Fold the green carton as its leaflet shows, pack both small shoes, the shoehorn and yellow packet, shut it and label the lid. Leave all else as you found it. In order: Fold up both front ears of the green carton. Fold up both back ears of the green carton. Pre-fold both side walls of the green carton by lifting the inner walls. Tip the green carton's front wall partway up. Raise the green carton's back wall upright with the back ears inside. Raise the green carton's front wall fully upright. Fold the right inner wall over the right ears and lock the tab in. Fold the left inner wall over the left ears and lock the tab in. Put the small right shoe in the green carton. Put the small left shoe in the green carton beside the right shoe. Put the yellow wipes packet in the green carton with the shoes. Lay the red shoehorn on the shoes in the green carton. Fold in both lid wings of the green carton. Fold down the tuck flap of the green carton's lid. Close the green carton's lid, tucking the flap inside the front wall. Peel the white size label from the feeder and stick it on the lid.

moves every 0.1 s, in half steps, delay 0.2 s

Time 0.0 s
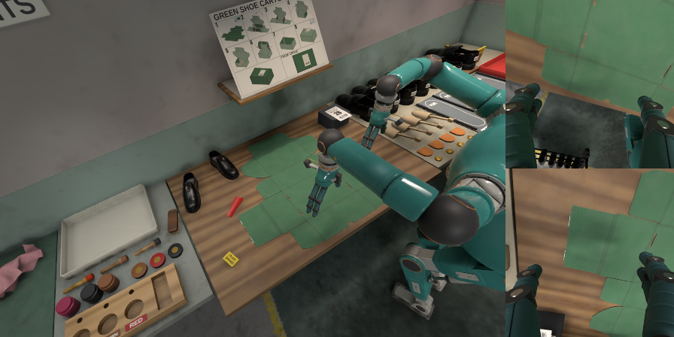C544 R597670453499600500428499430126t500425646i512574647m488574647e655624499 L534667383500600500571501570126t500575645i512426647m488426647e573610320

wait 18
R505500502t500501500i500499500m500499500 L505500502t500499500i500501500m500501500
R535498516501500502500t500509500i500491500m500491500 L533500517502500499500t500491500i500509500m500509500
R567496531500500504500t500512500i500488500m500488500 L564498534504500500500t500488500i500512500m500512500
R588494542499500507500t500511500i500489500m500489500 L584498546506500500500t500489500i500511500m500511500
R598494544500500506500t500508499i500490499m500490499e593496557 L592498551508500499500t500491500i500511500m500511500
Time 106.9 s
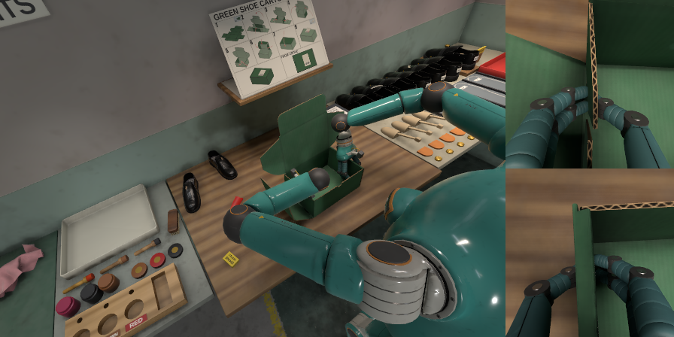C544 R571696430519592466415497447006t500487645i512511646m488511646e627616433 L513697413475585546585497552000t500507645i512492646m488493646e471629340

hold
hold
hold
hold
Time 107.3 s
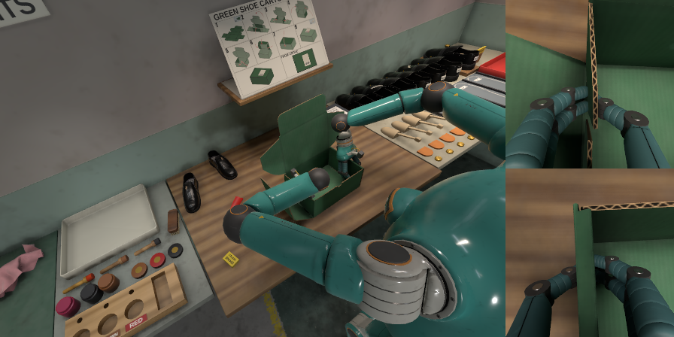C544 R571696431519592466415497447005t500487645i512509646m488510646e627616433 L513697413475585546585497552000t500507645i512492646m488493646e471629340

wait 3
Rt500518491i500489495m500489495
Rt500513494i500492497m500493497
Rt500510496i500495498m500495498 Lt500479488i500525484m500514494
Rt500508497i500496499m500497499
R506532493t500506497i500497499m500498499
Rt500505497i500498499m500499499
R506534493t500505498i500499499
Rt500504499m500499500
Ri500499500
hold
Rt500504499m500499500
Ri500499500
Rt500503499m500500499 Lt500484492i500519489m500511496
L502512499t500494498i500507497m500504499
L502506499t500501500i500499500m500499500
Ri500500499 L500494500t500502500i500498500m500498500
L499476498497500499500t500503500i500497500m500497500
Rm500500501 L503444497495502493500t500504499i500496499m500496499
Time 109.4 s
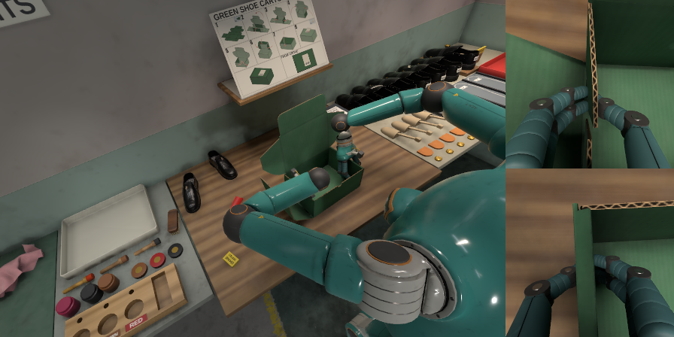C544 R571696431519592466415497447007t500486646i512510646m488510645e628616433 L513696412475586545585497552002t500509646i512490646m488492647e471629340

L504422494492504486500t500511499i500490500m500490499
L505420487488504477500t500509500i500493501m500491500
L508430482483504470500i500495501
L509436481482506466500
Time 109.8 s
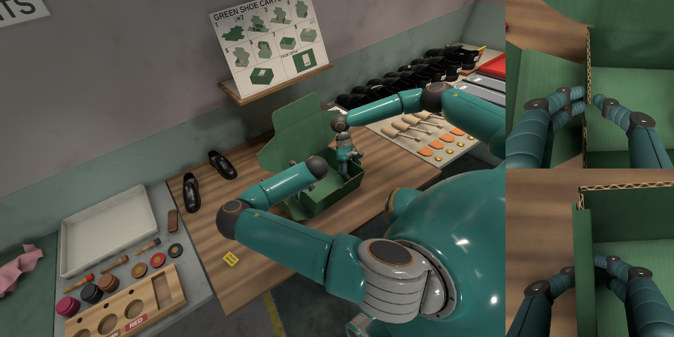C544 R571696430520592466416498447007t500486646i512511645m488511646e627616433 L514681410485590541586491551017t500517645i512483646m488484646e467619337

L510436483482506466500e482460473
L510440483483506468500t500501500e486466477
L509450485485504474500e491476482
L504472494491504484500
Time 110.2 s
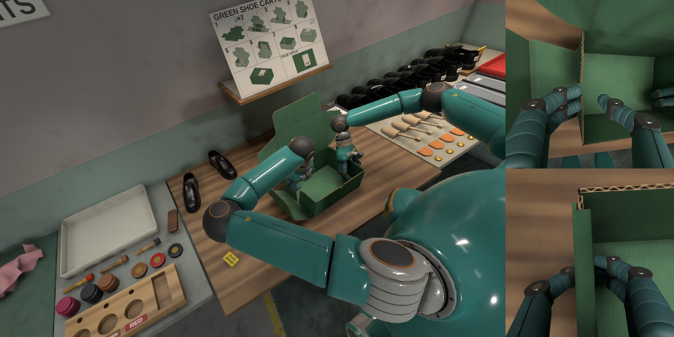C544 R571696430520592466416498446007t500486646i512510645m488511646e627616433 L517667405508595530584477549021t500519645i512482647m488481646e464611331

L500492500495502493500
hold
hold
hold
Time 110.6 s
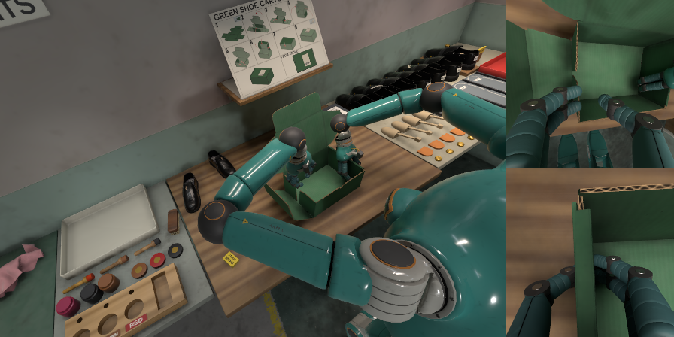C544 R571696430520592466416498446007t500486646i512510645m488511646e627616433 L518662403516595526583473549022t500520645i512482647m488481646e463609330

hold
L498506505
L497508508
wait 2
L499504503
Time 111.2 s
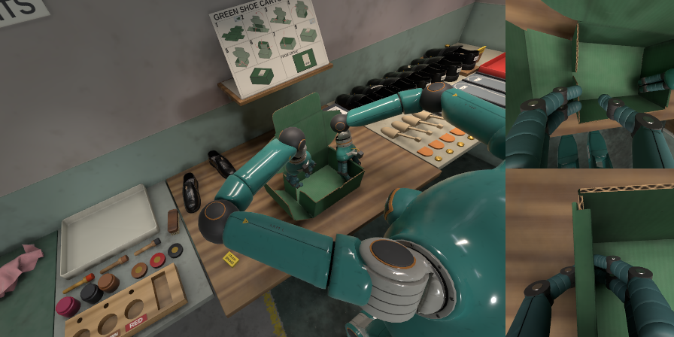C544 R571696430520592466416498446007t500486646i512510645m488511646e627616433 L518663404516595526583473549022t500520645i512482647m488481646e463610330

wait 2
Rt500501499i500501501m500501500
Rt500497500i500505501m500505500
Rt500495500i500507501m500507500
R506534493t500495500
R508534494
R508534494i500502500
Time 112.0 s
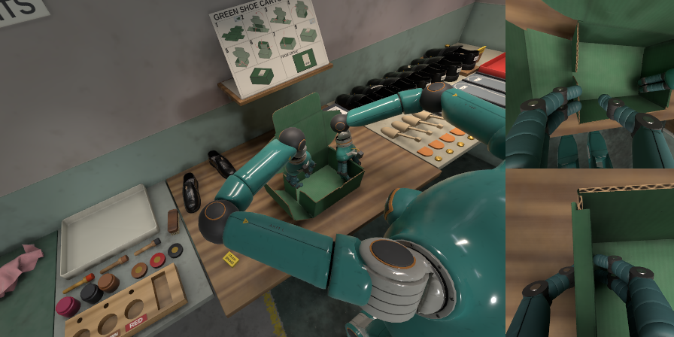C544 R571696430519592466415498447015t500483646i512515646m488515646e627616433 L518663404516595526583473549022t500520645i512482647m488481646e463610330

hold
hold
L475482493501500493500t500504500i500495500m500495500
L451462481503500486500t500513500i500487500m500487500
L431450470506502482500t500515500i500484500m500484500
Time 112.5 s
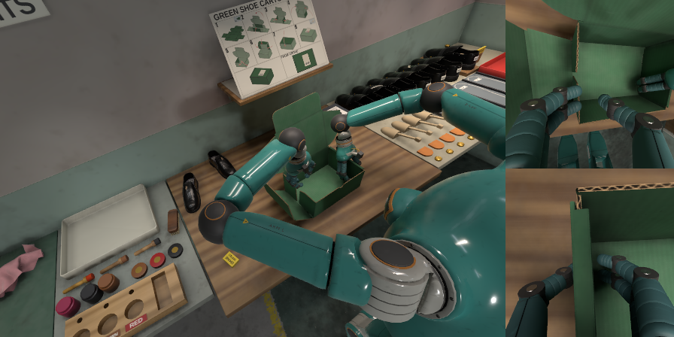C544 R571696430519592466415498447020t500480645i512518646m488518646e627616433 L518663404516595526583473549022t500520645i512482647m488481646e462609328

L425456464504502479500t500512500
L420474457505502476500
L417498452505502474500
L417518450506502472500
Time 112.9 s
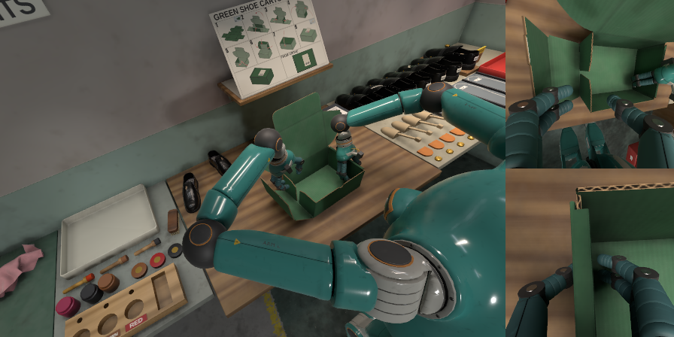C544 R571696430519592466415498447020t500480645i512518646m488518646e627616433 L503653396530591529578459547051t500534645i512467647m488467647e457606308

L422530452506502474500
L432532456504502479500
L448524467504502483500
L470514484503500490500
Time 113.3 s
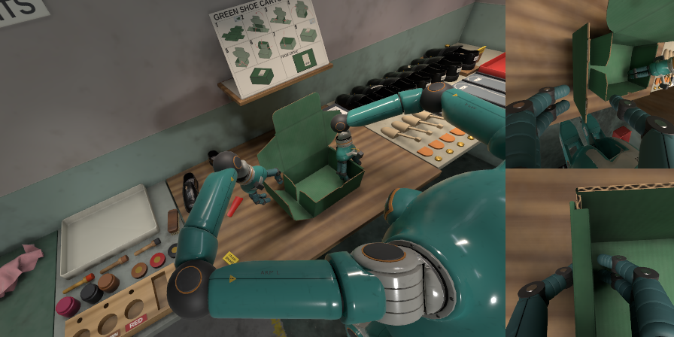C544 R571696430519592466415498447020t500480645i512518646m488518646e627616433 L486656384546582533570443544054t500536645i512465647m488465647e456607290

hold
hold
L500502504
hold
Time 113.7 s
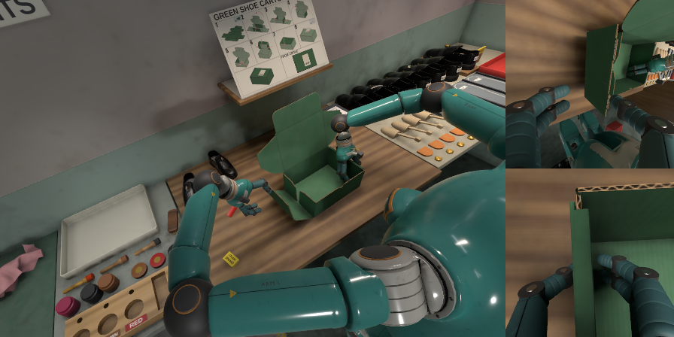C544 R571696430519592466415498447020t500480645i512518646m488518646e627616433 L481658381551579534566438543054t500536645i512465647m488465647e456607287

hold
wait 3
L503538507500500496500e499512503
L507574512503500492500e499532507
L512594514506502489500e498548512
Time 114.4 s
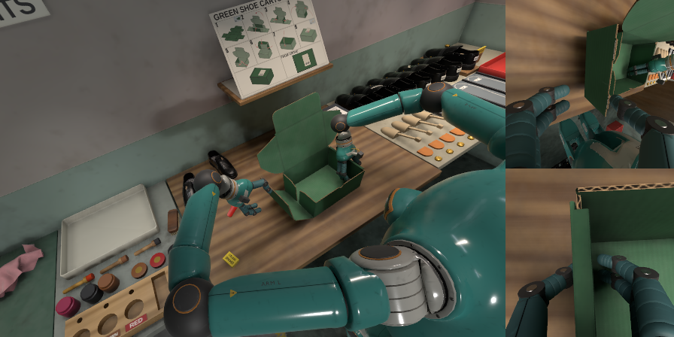C544 R571696430519592466415498447020t500480645i512518646m488518646e627616433 L482661381552578535566438543054t500536645i512465647m488465647e456608287

L515590515506500489500
L520584518506500489500
L527570524505500491500
L541540531504500494500
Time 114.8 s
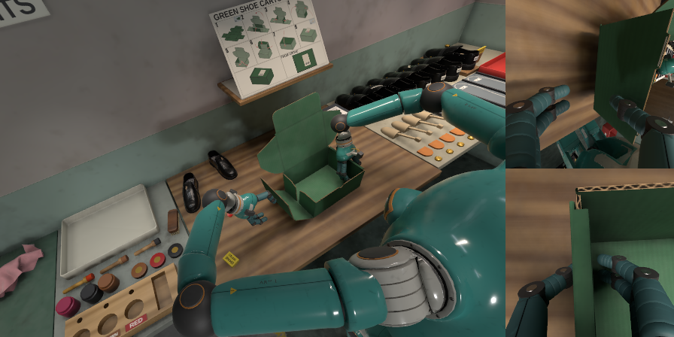C544 R571697430519592466415498447020t500480645i512518646m488518646e627616433 L485680384558572537561431539054t500536645i512465647m488465647e456619290

L552506537
L557482539
L557472539
L560474540t500501500
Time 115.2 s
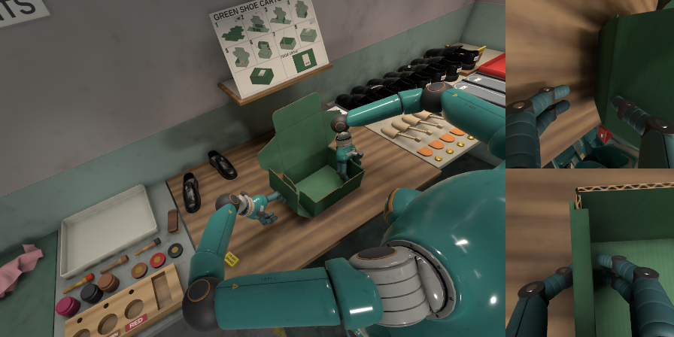C544 R571697430519592466415498447020t500480645i512518646m488518646e627616433 L496683390560570539559428537054t500536645i512465647m488465647e457624296

L561482544
L564488545496500502500
L563492543494500507500
L556498542492498516500
